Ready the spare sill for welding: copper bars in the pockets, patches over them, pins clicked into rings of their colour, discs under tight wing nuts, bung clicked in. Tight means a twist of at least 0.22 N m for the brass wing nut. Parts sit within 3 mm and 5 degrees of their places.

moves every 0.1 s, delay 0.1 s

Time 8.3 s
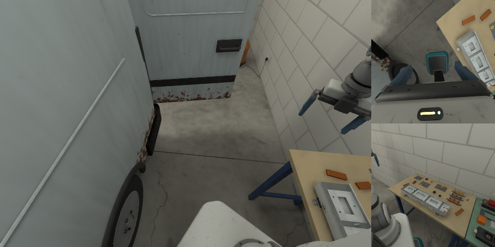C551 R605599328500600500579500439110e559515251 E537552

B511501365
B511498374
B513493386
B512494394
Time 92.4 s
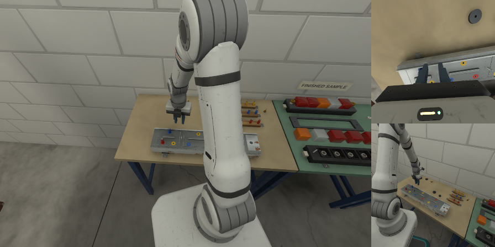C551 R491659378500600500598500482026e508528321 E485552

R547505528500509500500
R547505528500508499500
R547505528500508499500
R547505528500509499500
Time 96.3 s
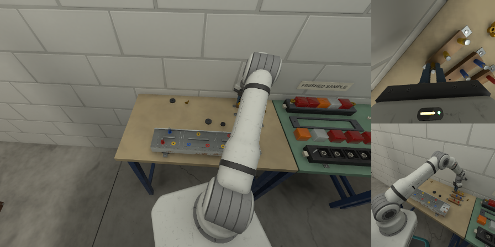C551 R584680433500600500572500431012e556572358 E485552

hold
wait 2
R500490500
R498481499
R493477494500499500500
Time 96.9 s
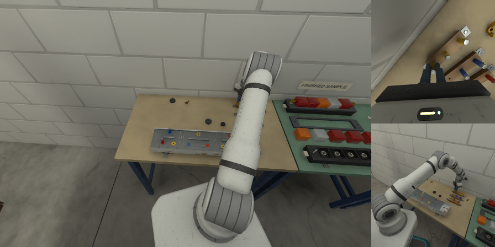C552 R584677433500600500572500431012e556571358 E485552

R486480488500497500500
R474484479500495500500
R464488472499493500500
R458491467499492500500
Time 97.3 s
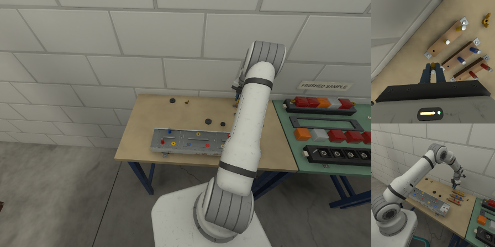C552 R576670427500600501575500434012e552561353 E485552

R457492466500492500500
R456492465500492501500
R456492465499491501500
R456492465499491500500
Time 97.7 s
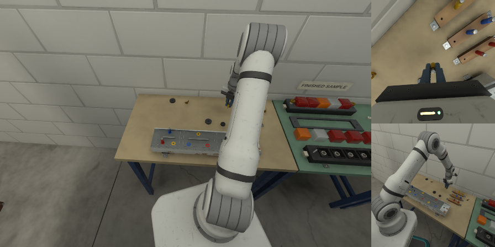C551 R560667414500600501582500442012e543547346 E485552

R456492466500491500500
R456492466500492500500
R457492466499492501500
R457492466499491501500
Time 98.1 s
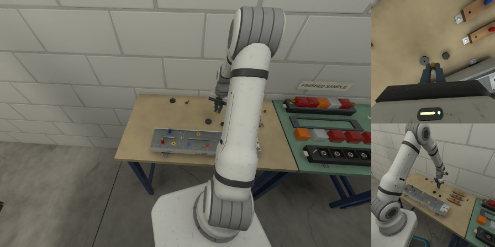C551 R539663399501600500589500454012e533537337 E485552

R457492466500491500500
R456492465500491500500
R456492465499492501500
R457492466499492501500
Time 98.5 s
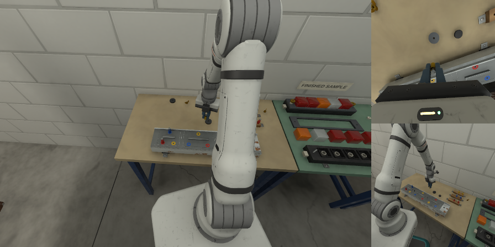C551 R521660384501600500594500466012e524529327 E485552

R457492466500491500500
R456495466500491500500
R456497466500491501500
R457500466499492501500
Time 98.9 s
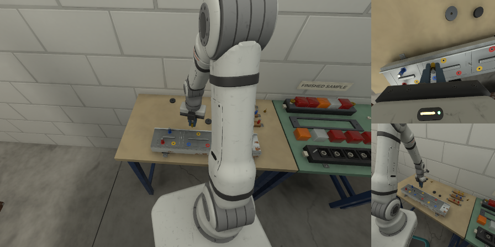C551 R503658370501600500598499478012e516524317 E485552

R458502467499492500500
R462505471500492500500
R468508476500492501500
R478510483
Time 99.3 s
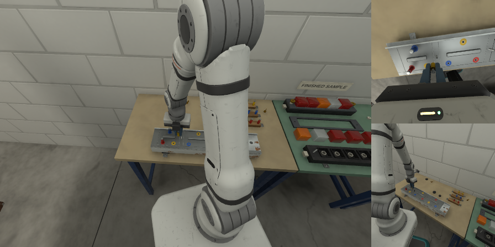C551 R487659357501600500599499490012e508522311 E485552

R487510490
R494507496
hold
hold
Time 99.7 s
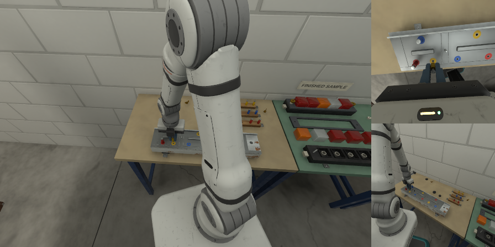C552 R481662353500600500600500492012e504523311 E485552

hold
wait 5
R500505500
R500509499
R500511499
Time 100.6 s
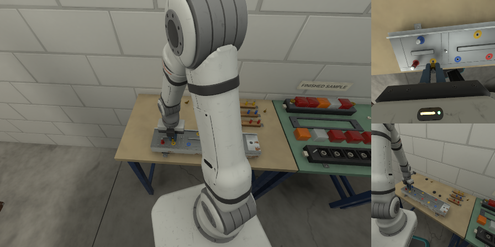C551 R481663353500600500600500492012e503524312 E485552

R500510500
R500509500
R500509500
R500510500
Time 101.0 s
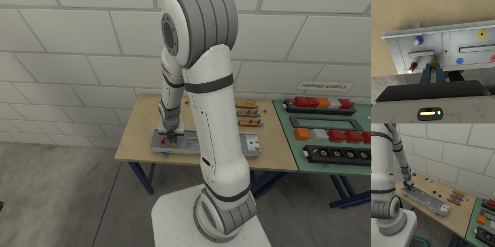C551 R481667353500600500600500492012e502526315 E485552

R500510500
R500509500
hold
R500503500
R500499500
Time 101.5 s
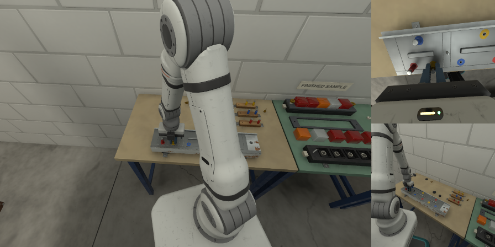C551 R481669353500600500600500492012e501527317 E485552

hold
hold
hold
hold
R500498500500500500510
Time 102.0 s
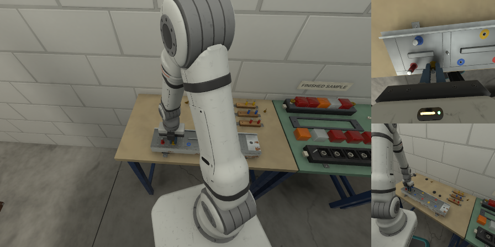C551 R481669353500600500600500492012e501526316 E485552

hold
hold
R500500500
hold
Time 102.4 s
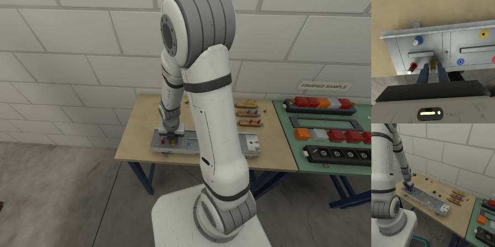C551 R481668353500600500600500492022e501526316 E485552

hold
hold
R500491500
R501481501500501500504
R505476502
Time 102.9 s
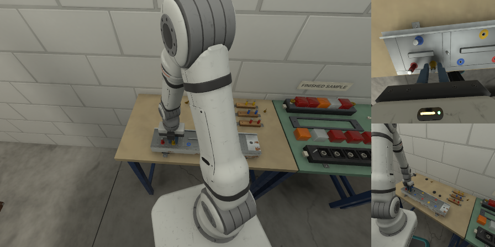C552 R481667353500600500600500492022e502526315 E485552

R511478505500502500500
R523487513500505500500
R535495519500508500500
R544502524500510500500
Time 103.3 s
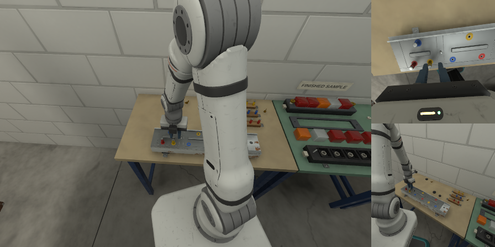C551 R486659356500600500599500489026e507522310 E485552

R547504526500511500500
R549505526500511499500
R550505526500511499500
R549505527500511499500
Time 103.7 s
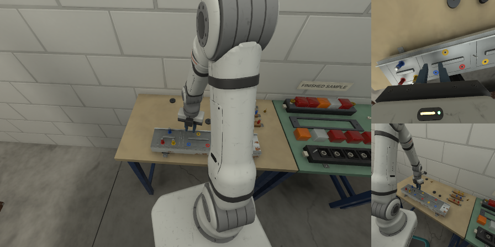C551 R505660366499600500596501474026e516523316 E485552

R549505527500511500500
R549505527500510499500
R550505527500511499500
R549505527500511499500
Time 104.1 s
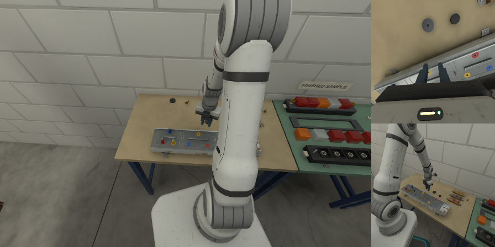C551 R526662377499600500591501459026e525527323 E485552

R549505526501511500500
R549505527501511499500
R549505527500511499500
R549506527500511499500
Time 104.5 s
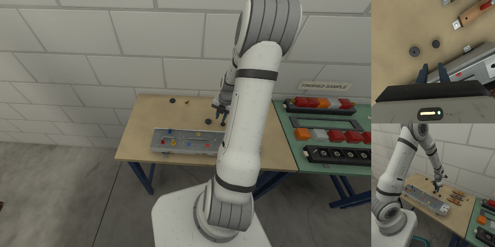C551 R546664388499600500584501445026e535533331 E485552

R549506526500511500500
R549505526500511500500
R549504526500511499500
R548505526501510499500
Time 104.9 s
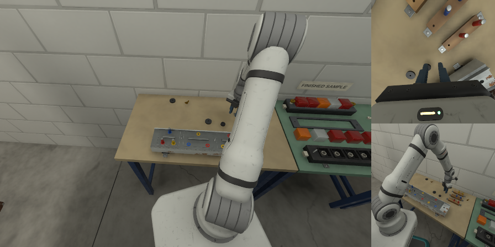C551 R564666397499600500575500434026e546541338 E485552

R547505526501510499500
R543505523500511500500
R536505519500510500500
R524507513
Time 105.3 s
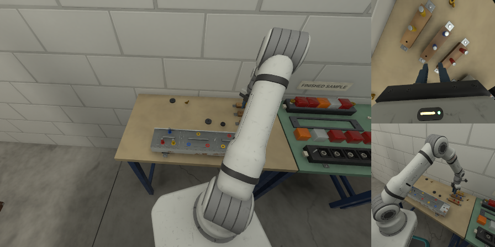C551 R586669409500600500563500422026e556551344 E485552

R515507508501502499500
R507505504
hold
hold
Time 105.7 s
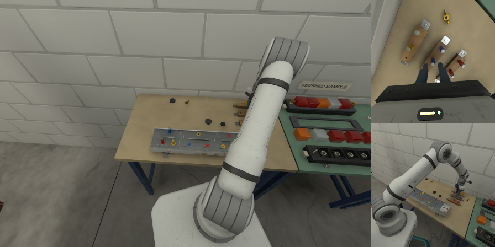C552 R594671413500600500558500419026e561556346 E485552

hold
hold
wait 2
R500509500
R500517500
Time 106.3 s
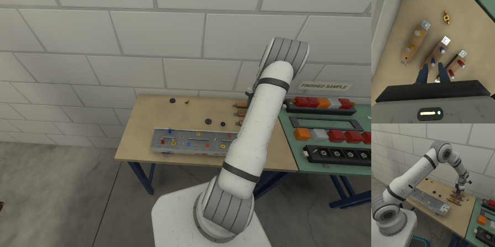C551 R594671413500600500559500419026e561556346 E485552

R499519500
R500515501
R500510500
R500506500
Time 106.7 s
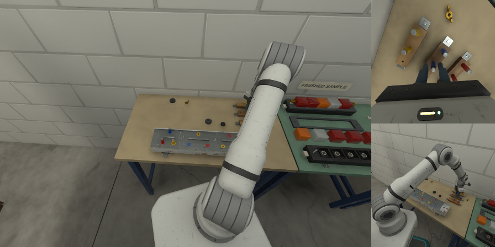C551 R593679413500600500559500419026e562560349 E485552

hold
hold
R500499500500500500474
hold
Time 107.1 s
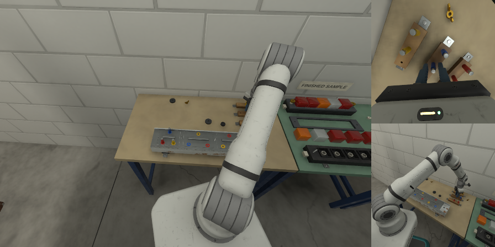C551 R593680413500600500559500419026e562561349 E485552

hold
hold
hold
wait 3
R500490499
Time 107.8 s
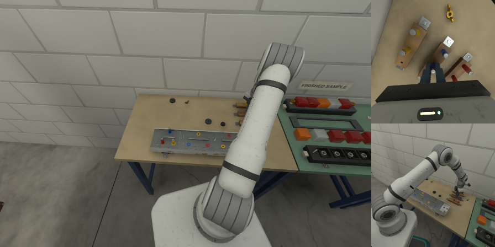C551 R593680413500600500559500419011e562561349 E485552

R498481498
R492476494500498500500
R483479489500495500500
R470483481500492500500
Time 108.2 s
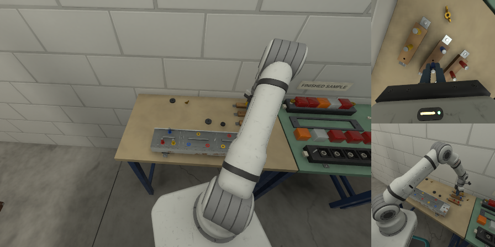C551 R592674412500600500559500419012e560556347 E485552

R460487473499489500500
R454488469499487500500
R453489468500487501500
R452490468500487501500
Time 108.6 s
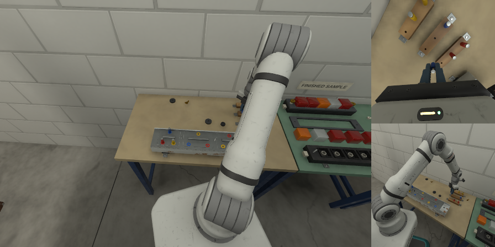C551 R577667403501600500570500429012e551544340 E485552

R452490468499487501500
R452489468499487500500
R453489468500488500500
R453489468500488500500
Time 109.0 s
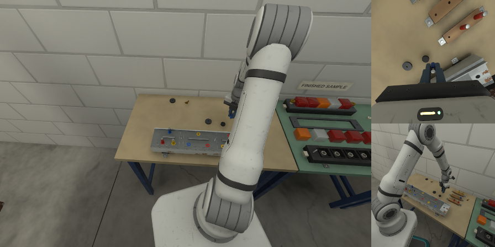C551 R560664391500600500581500441012e541534331 E485552

R453490468499487501500
R453490468499487501500
R453491468500487501500
R452495468500487500500
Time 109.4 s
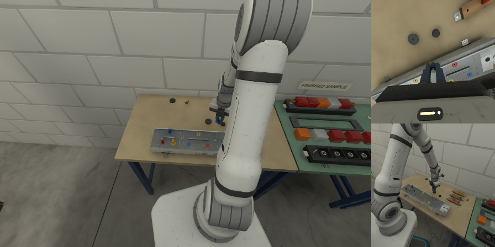C552 R538659376500600500591500459012e530526320 E485552

R452499468500487500500
R452503469499487501500
R454504469499487501500
R458505472500488501500
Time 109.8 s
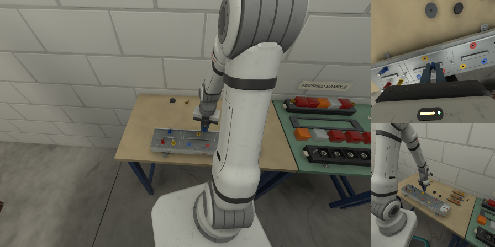C551 R518658363501600500597500477012e521521312 E485552

R464506476500490501500
R474507484500494501500
R484507491500496500500
R493505496
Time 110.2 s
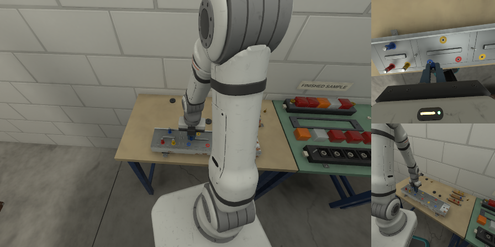C551 R503661353500600500600500491012e514521309 E485552

hold
hold
hold
R500500500
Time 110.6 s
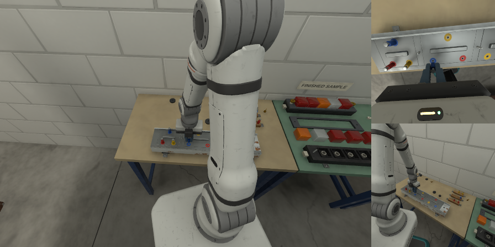C551 R501662352500600500600500493012e513521310 E485552

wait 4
R500505500
R500510499
R500512499
R500510500
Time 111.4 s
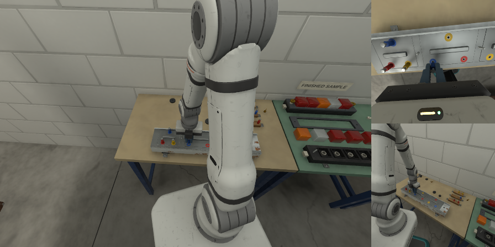C552 R501665352500600500600500493012e513522312 E485552

R500509500
R501509500
R500510500
R500510500
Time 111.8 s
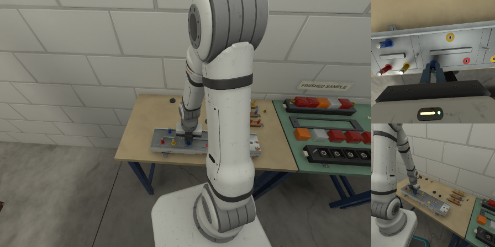C551 R501668352500600500600500493012e511524315 E485552

R501509500
hold
R501502500
R501499500
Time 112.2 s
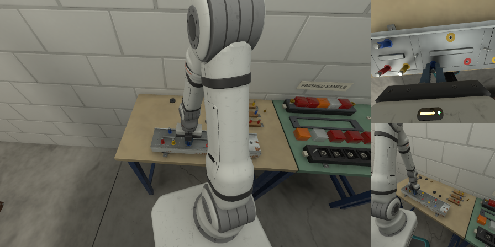C551 R501669352500600501600500493012e511524317 E485552

hold
hold
R501498500500500500510
hold
hold
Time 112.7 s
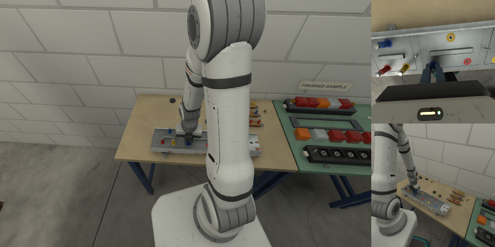C552 R501669352500600500600500493012e511524316 E485552

R500500500
hold
hold
hold
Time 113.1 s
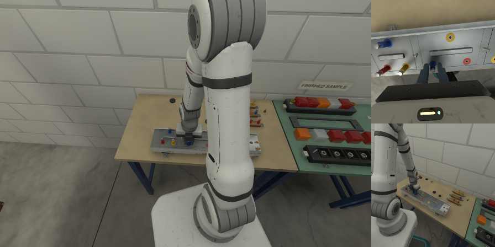C551 R501668352500600500600500493022e511524316 E485552

R500491500
R501482501500500500504
R504477503500501500500
R509478507500502500500
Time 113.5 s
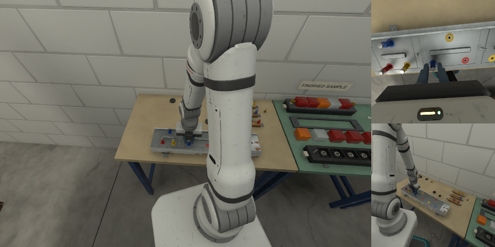C552 R501665352500600500600500493023e512522312 E485552

R519486517500504500500
R529495525500506500500
R537502531499508500500
R540505534500509499500
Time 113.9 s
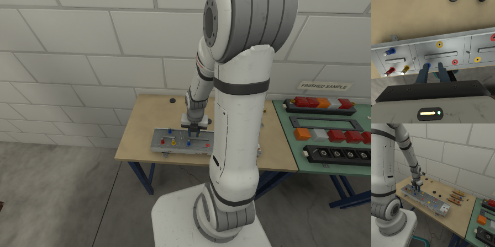C551 R508659358500600501599500488026e517521310 E485552

R541505535500509499500
R541505536500509500500
R541505536500509500500
R541505536500509499500
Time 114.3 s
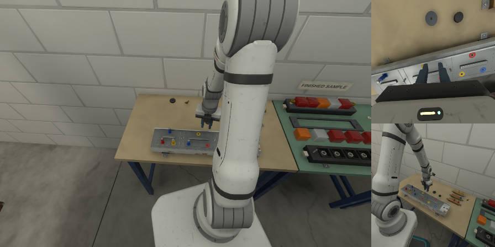C551 R525661373500600500597500475026e525525320 E485552

R541505536501508499500
R541505535501508499500
R542505535500509500500
R542505536500509500500
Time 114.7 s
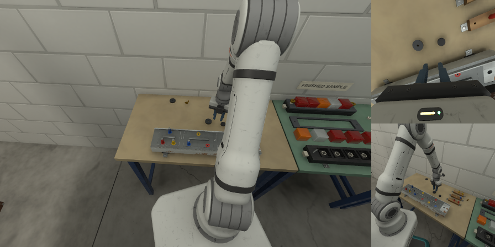C551 R542663387500600500593500463026e533531329 E485552

R541505536500509500500
R541505535501509499500
R541505535501509499500
R541505535500509500500
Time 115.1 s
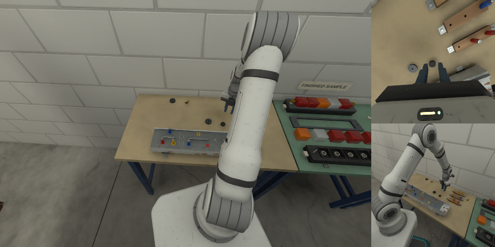C552 R560665402500600500587500451026e542540338 E485552

R541505536500509500500
R541505536500508499500
R541505535501508499500
R540505534501509500500
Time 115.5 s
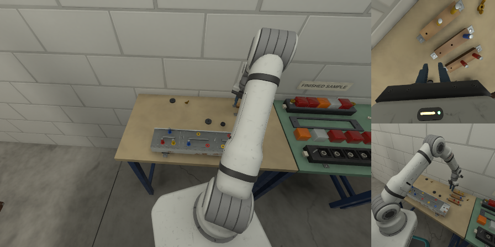C551 R577667417500600499581500441026e551552347 E485552

R536505530501509500500
R530505525500508500500
R520506518
R512507511
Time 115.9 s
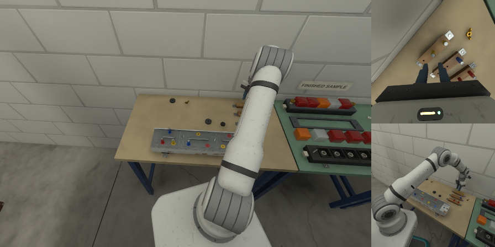C552 R590669428499600500573500432026e559566354 E485552

R506505505501500499500
hold
hold
hold
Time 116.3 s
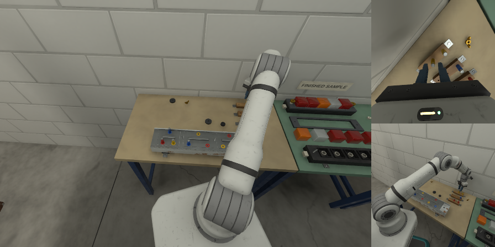C551 R595671432500600500572500430026e561571356 E485552

hold
hold
R500500500
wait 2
R499508499
R498517498
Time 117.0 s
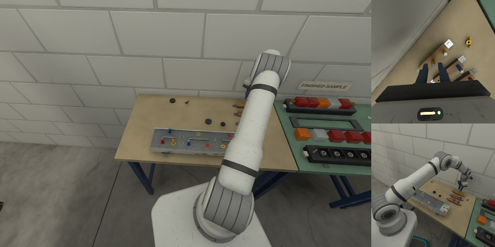C551 R595672432500600500572500430026e561571356 E485552

R498520498
R499516499
R500510500
R500505500
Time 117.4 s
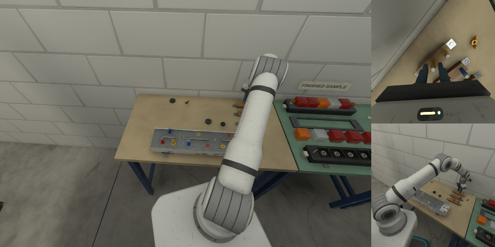C551 R594679432500600500572500430026e561574357 E485552

hold
hold
R500500500500500500474
hold
hold
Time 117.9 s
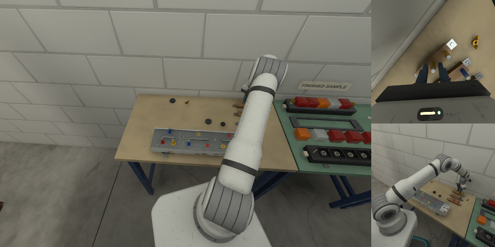C551 R594680432500600500572500430026e562575357 E485552

hold
hold
hold
hold
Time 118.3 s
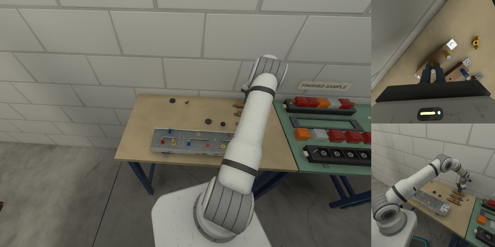C551 R594680432500600500572500430012e562575357 E485552

hold
R500491499
R499482498
R494476495500498500500
R486478489500497500500
R475484480500494500500
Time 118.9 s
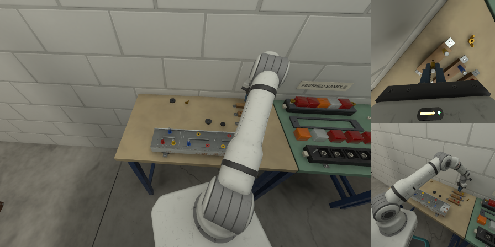C551 R594674431500600500572500431012e561571356 E485552

R465489472499491500500
R459491467499490500500
R457492466500490501500
R457492465500489501500
